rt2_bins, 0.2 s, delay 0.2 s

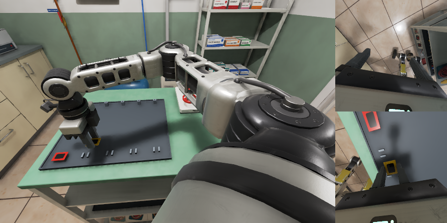R 456 -155 925, 1 0 -100, 65 -76 0, 30. L 421 359 1068, 0 0 -100, 0 -100 0, 110. Base. Head -55 40. Camera 89 -69 1285, 44 -63 -64, -82 -57 0

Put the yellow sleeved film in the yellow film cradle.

0 114 93 137 126 126 128 255 128 128 128 128 128 128 0 128 128 128 128 128
